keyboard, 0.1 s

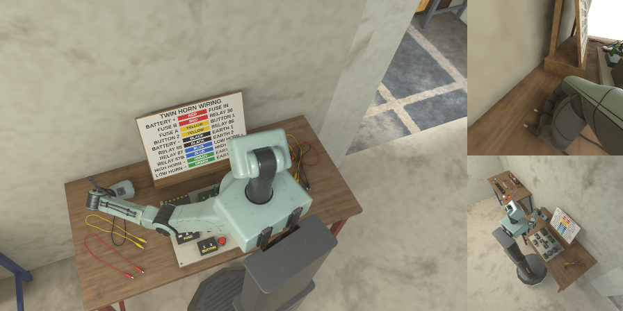R -481 1576 856, -31 88 37, 87 10 48, 0, tips 22 42 128, 25 67 129, 8 52 88, -13 48 78. Base. Camera 1574, 2 83 56, 100 -3 0

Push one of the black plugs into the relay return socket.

> r1 thumb 0 2 1 index 0 -1 0 middle 0 0 -2 ring 0 0 -2
